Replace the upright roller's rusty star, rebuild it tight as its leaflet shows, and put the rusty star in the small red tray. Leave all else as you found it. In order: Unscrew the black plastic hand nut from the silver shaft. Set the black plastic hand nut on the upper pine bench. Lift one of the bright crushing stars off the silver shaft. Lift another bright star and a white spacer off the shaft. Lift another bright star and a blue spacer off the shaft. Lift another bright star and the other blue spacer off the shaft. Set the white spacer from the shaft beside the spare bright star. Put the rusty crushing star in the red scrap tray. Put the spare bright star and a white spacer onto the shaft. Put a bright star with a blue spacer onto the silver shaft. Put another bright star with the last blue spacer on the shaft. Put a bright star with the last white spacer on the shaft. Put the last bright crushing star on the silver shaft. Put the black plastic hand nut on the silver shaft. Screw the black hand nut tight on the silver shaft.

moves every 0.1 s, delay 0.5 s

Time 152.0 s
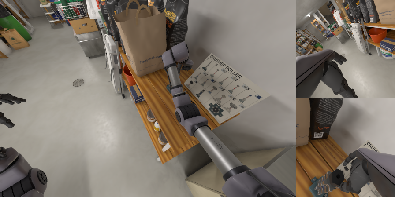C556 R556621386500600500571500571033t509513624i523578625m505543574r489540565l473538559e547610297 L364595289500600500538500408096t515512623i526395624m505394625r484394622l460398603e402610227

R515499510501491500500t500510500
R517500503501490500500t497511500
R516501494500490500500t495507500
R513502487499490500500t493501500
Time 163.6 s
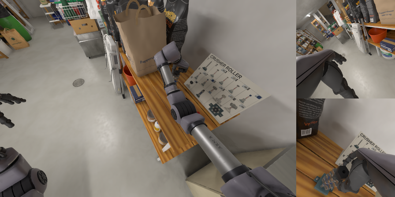C556 R553622384500600500590500544031t515514625i523578626m505543574r489540566l473538559e542605298 L364594289500600500538500408096t515512623i526395624m505394625r484394622l460398603e402610227

R524498479505487506500t500490500i501509500
R527501477505485507500
R527500477506485507500
R526500477506485507500
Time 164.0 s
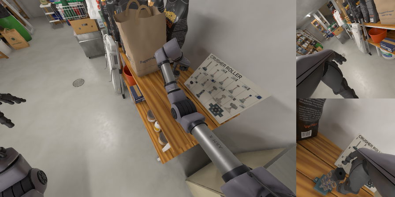C556 R554617383498600502588501547044t515506625i524587626m505543574r489540566l473538559e544607298 L364594289500600500538500408096t515512623i526395624m505394625r484394622l460398603e402610227

R525501479505486507500
R520500484504489505500
R513499489503493503500
R505500495501496502500
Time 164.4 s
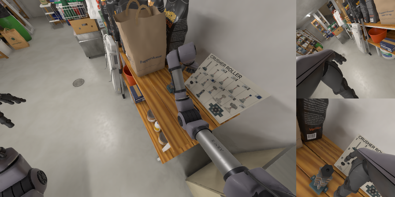C556 R564616374489599508577504564061t514494625i525598626m505543574r489540566l473538559e560622292 L364594289500600500538500408096t515512623i526395624m505394625r484394622l460398603e402610227

R502500498
hold
hold
hold
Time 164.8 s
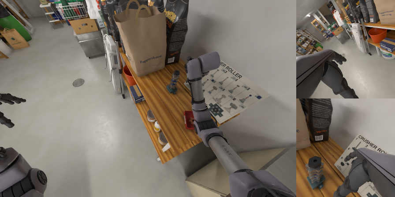C556 R573616367479597512564504577061t515494625i525598626m505543574r489540566l473538559e580628286 L364595289500600500538500408096t515512623i526395624m505394625r484394622l460398603e402610227

hold
hold
hold
hold
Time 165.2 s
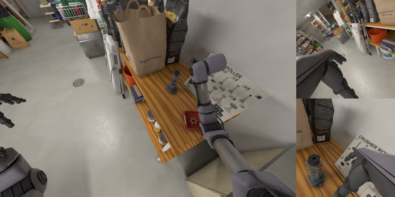C556 R574616366478597512562504578061t515494625i525598626m505543574r489540566l473538559e582628285 L364594289500600500538500408096t515512623i526395624m505394625r484394622l460398603e402610227

hold
hold
hold
hold
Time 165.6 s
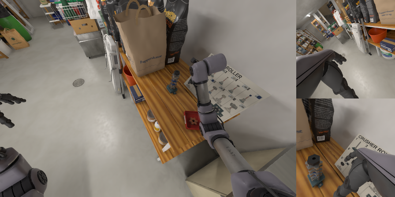C556 R574616366478597512562505578061t515494625i525598626m505543574r489540566l473538559e582628285 L364594289500600500538500408096t515512623i526395624m505394625r484394622l460398603e402610227

hold
hold
hold
hold
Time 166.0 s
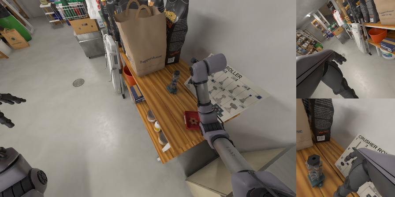C556 R574616366478597512562505578061t515494625i525598626m505543574r489540566l473538559e582628285 L364595289500600500538500408096t515512623i526395624m505394625r484394622l460398603e402610227

done
